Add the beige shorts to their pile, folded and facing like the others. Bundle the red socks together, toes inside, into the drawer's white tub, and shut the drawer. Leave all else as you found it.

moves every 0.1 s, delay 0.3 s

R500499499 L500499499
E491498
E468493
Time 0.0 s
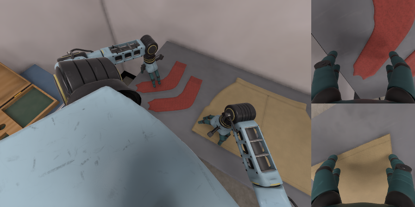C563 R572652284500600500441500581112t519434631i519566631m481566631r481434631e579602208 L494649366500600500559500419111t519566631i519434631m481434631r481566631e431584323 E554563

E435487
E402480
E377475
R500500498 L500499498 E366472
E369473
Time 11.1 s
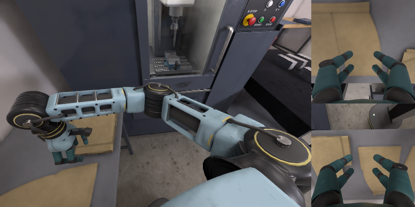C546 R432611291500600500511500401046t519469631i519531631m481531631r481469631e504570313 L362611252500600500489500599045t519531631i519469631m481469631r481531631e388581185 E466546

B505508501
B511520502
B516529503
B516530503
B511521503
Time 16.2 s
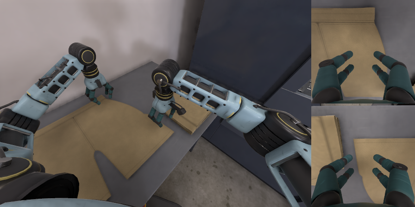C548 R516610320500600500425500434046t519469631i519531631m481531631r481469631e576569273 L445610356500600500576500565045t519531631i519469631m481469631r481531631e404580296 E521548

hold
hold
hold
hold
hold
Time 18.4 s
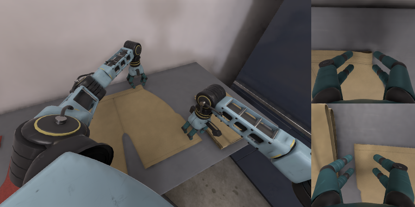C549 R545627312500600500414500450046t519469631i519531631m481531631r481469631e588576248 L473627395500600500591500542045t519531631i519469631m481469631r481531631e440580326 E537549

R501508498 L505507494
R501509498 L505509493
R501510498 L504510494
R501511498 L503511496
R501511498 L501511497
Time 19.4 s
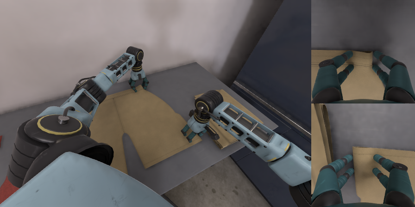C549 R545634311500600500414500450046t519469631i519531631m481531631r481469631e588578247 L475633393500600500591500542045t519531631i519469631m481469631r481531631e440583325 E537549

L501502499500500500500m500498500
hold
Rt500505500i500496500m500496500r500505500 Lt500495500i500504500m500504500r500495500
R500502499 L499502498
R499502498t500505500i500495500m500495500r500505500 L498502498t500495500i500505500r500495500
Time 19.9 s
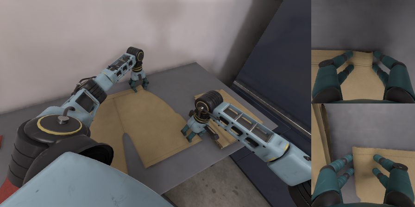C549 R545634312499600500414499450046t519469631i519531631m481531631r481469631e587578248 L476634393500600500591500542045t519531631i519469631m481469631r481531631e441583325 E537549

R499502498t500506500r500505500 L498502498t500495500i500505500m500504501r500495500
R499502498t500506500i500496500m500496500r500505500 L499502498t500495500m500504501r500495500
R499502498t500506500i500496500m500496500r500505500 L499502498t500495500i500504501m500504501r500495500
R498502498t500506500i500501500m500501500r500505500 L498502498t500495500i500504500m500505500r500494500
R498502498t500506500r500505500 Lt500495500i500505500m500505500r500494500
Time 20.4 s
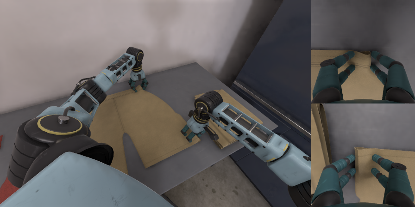C549 R545634311499600500414499450034t519477631i519527631m481527631r481476631e588579248 L475634393499600500591500542033t519524631i519474631m481474631r481524631e440583325 E537549

R498502498t500506500r500505500 L498503498t500495500i500505500m500505500r500494500
R498502498t500506500r500505500 L498503498t500495500i500505500m500505500r500494500
R498502498t500506500r500505500 L498502498t500494500i500505500r500494500
R497502498t500506500r500505500 L498502498t500494500i500505500m500505500r500494500
R497502497t500506500r500505500 L498503498t500494500i500505500m500499500r500494499
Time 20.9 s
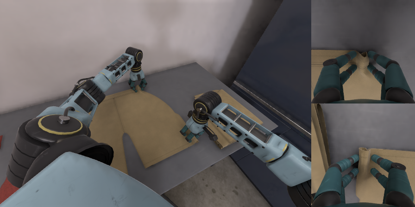C549 R544634311500600500413500450024t519486631i519526630m481526630r481483631e587579248 L474634393499600500591500542021t519516631i519479631m481478631r481517632e439583325 E537549

Rt500506500r500506500 L498503498t500494500i500505500r500493499
R498502497t500506500r500506500 L498502498t500494500i500505500r500494500
R497502498t500506500r500506500 L498502498t500494500i500505500r500494500
R497502498r500506500 L498502498t500494500i500502500r500494500
R497502497r500506500 L497503498t500494500i500499500r500494500
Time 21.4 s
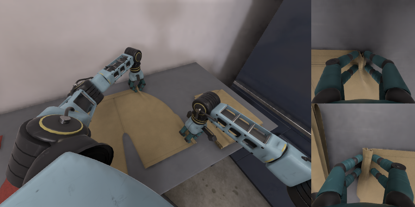C549 R543634310500600500413500450015t519494631i519526630m481526630r481489631e587579248 L473634392500600500591500543009t519508632i519483631m481481630r481510631e438583324 E537549

R497502497r500506500 L497503498i500499500r500493499
Rt500506497i500493499m500494499r500508496 Lt500492496i500510497m500508498r500490495
Rt500516491i500476493m500476493r500522486 Lt500482489i500527488m500525490r500476484
Rt500524483i500462482m500462482r500533473 Lt500474481i500540475m500537479r500465471
Rt500523482i500460478m500461479r500532471 L499502499t500472479i500542472m500539476r500463468
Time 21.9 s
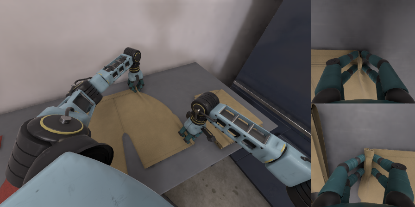C549 R542634310500600500413500450012t519499632i519527630m481526630r481497632e587579248 L472634392500600500591500542003t519502632i519483631m481480630r481503632e436583324 E537549

Li500541472
Ri500462479r500530473 Lm500537476
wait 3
R500494499 L499498499501500499500
R500487499 L499494498
R498480499500501500500 L498489498502500498500
R497476497 L498485497503500497500
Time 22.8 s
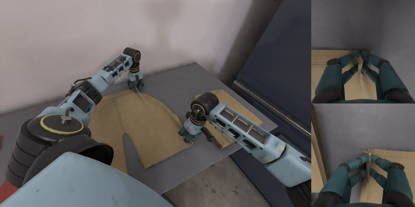C549 R542634310500600500413500450001t518504629i519521629m481519629r481503628e587579248 L472634392500600500591500542001t519502632i519485630m481484629r481502631e436583324 E537549

R496474496500501500500 L497483497504500497500
R496473496501501500500 L496482497504500496500
R495473496 L496483496503500496500e486492497
R493472495500501500500 L495482497503500496500
R492472495 L494482496504500496500
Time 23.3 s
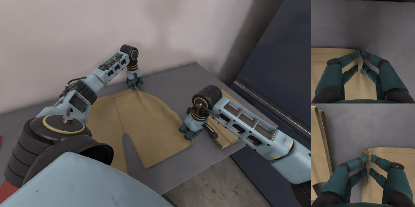C549 R541625309500600500413500451001t518504629i519521629m481519629r481503628e588576248 L471629391504600504590495542001t519502632i519485630m481484629r481502631e432582322 E537549

R491472494500502500500 L493481496504500496500
R491472494500502500500e498480506 L492481495505500494500
R490473493e499474506 L492482495506500493500
R488474493500502500500e499470506 L490482494507500492500
R487476492500502500500e496476506 L489483493507500492500
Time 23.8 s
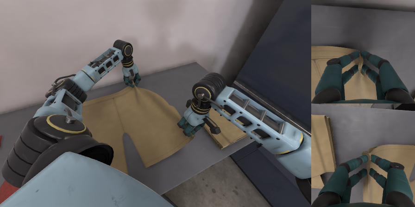C549 R537612307500600501412500453001t518504629i519521629m481519629r481503628e587571250 L469621390510599510590487542000t519502632i519486630m481484629r481502631e425579320 E537549

R485477491500502500500e495478505 L488483493507500492500e471475483
R484478491499502500500e494479505 L489484493507500492500e474478482
R485480491e493482505 L490486493507501492500m500537477
R485481491e492486504 L490486493506501493500e485505482
R485483491500501501500e493485504 L489487493505500494500e490516483
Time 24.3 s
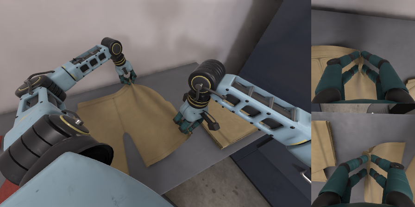C549 R531602304500600501411500455001t518504629i519521629m481519629r481503628e587560252 L465614388521596521587472540000t519502632i519486630m481484629r481502631e412571313 E537549

R487486492500502500500e494482503 L488489493505500495500e493520484
R491491494e496485502 L491493495e496515489
hold
hold
hold
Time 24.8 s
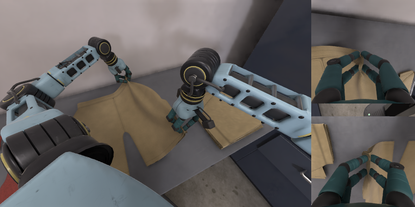C549 R525594301500600500410500457001t518504629i519521629m481519629r481503628e584552254 L460609385530591529584461536000t519502632i519486630m481484629r481502631e406573306 E537549

hold
hold
R500499498
hold
hold
hold
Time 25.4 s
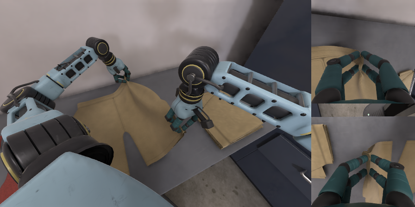C549 R524594301500600500409500458001t518504629i519521629m481519629r481503628e584550254 L460608385531591529584460536000t519502632i519486630m481484629r481502631e406575304 E537549

hold
B496502500
B487507500
B474514500
B463520500
B454524500
B449527500
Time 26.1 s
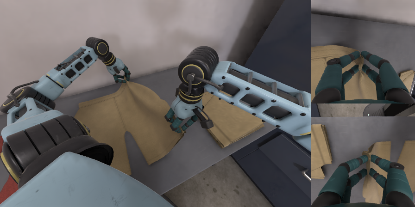C549 R524594301500600500409499458001t518504629i519521629m481519629r481503628e583550254 L459608385530591529585461536000t519503632i519486630m481484629r481502631e405575304 E537549

B447528500
B449527500
B455524500
B465519500
Lr500463467 B476513500
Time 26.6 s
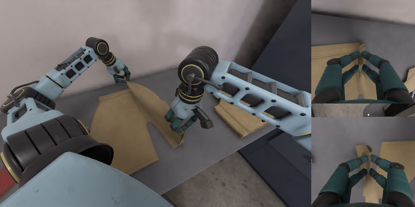C549 R524594301500600500409500458001t518504629i519521629m481519629r481503628e584550254 L460608385531591529584460536000t519503632i519486630m481484629r481502631e406575305 E537549

B488506500
hold
hold
hold
hold
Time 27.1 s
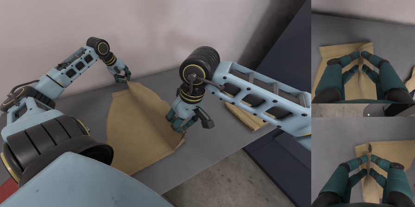C549 R525594301500600500409500458001t518504629i519521629m481519629r481503628e585550254 L461608386531591529584460536000t519503632i519486630m481484629r481502631e407574305 E537549

hold
hold
hold
hold
hold
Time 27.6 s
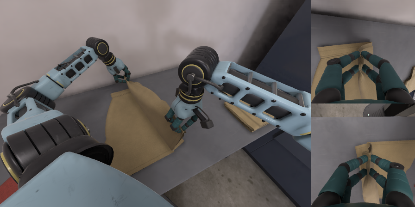C549 R524594301500600500409500458001t518504629i519521629m481519629r481503628e584550254 L460608385531591529584460536000t519503632i519486630m481484629r481502631e406575304 E537549

hold
hold
hold
hold
hold
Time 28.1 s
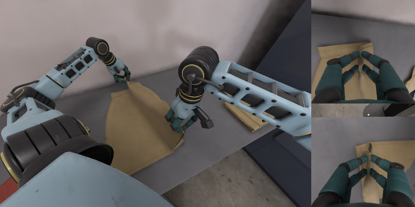C549 R524594301500600500409500458001t518504629i519521629m481519629r481503628e584550254 L460608385531591529584460536000t519503632i519486630m481484629r481502631e406575304 E537549

L501499499
L502499499 B499501500
L503499500 B497501500
L503498501 B496502500
L504498501 B495502500
L506498502 B494503500
L508499502 B493503500
L509499503 B492503500
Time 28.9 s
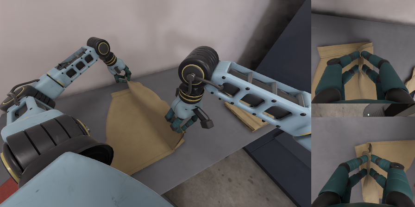C549 R524594301500600500409500458001t518504629i519521629m481519629r481503628e583550254 L461609386530591529584460536000t519503632i519486630m481484629r481502631e406574305 E537549

L510498504 B491504500
L511498504 B490505500
L512498505 B490505500
L512499505e504449510 B489505500
L512498506e509437510 B488505500
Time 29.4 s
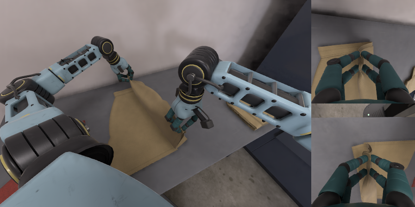C549 R524594301500600500409500458001t518504629i519521629m481519629r481503628e583550254 L464609388530591529584460536000t519503632i519486630m481484629r481502631e406569308 E537549

L512498506e515443511 B487505500
L514498506 B487506501
L516498507 B486506500
L516499508 B486506500
L517498508 B486507500
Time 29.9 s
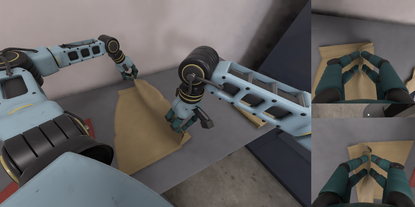C549 R524594301500600500409500458001t518504629i519521629m481519629r481503628e583550254 L470608391530591529585461536000t519503632i519486630m481484629r481502631e410545313 E537549

L518498507 B486507500
L518498508 B485506500
L517498507 B485506500
L517498507 B486507500
L516499507 B486507500
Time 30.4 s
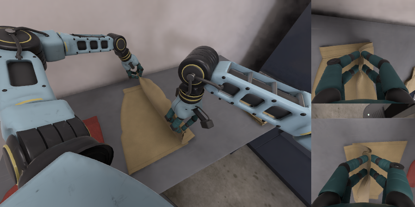C549 R524594301500600500409500458001t518504629i519521629m481519629r481503628e583550254 L477608395530591529584460536000t519503632i519486630m481484629r481502631e418539318 E537549

L516500508 B486506500
L516499508 B486506500
L516498506 B487506500
L515498506 B488506500
L514498506 B488505501
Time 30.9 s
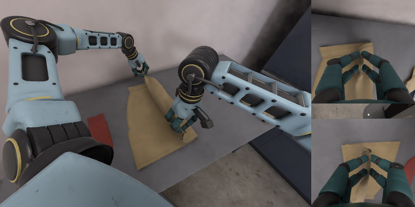C549 R524594301500600500409500458001t518504629i519521629m481519629r481503628e583550254 L484609399530591528584460536000t519503632i519486630m481484629r481502631e427536322 E537549

L513499507 B488505501
L512498506 B489505500
L511499505 B491504500
L511499504 B492504500
L510499504 B492504500
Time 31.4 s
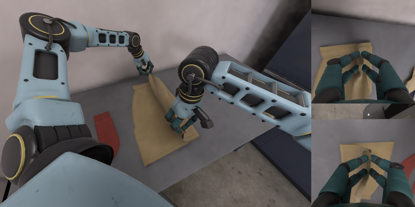C549 R524594301500600500409500458001t518504629i519521629m481519629r481503628e583550254 L491608402530591528584460536000t519503632i519486630m481484629r481502631e434535325 E537549

L508499503 B493503500
L506498503 B494502500
L505498502 B495502500
L504499502 B496502500
L502499501
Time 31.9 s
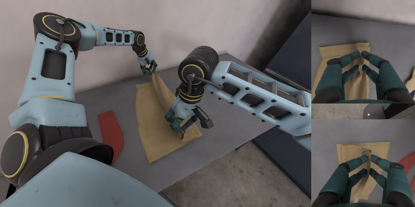C549 R524594301500600500409500458001t518504629i519521629m481519629r481503628e583550254 L496608405531591528584460536000t519503632i519486630m481484629r481502631e439536327 E537549

L501499500
L501499500
hold
hold
hold
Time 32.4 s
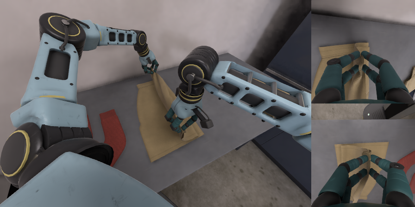C549 R524594301500600500409500458001t518504629i519521629m481519629r481503628e583550254 L498608406531591528584460536000t519503632i519486630m481484629r481502631e441536328 E537549

R505495501 L502497499500500500500
R511491504 L504496500
R517487507 L506494502
R519485508 L507494502
R521484509 L507493503
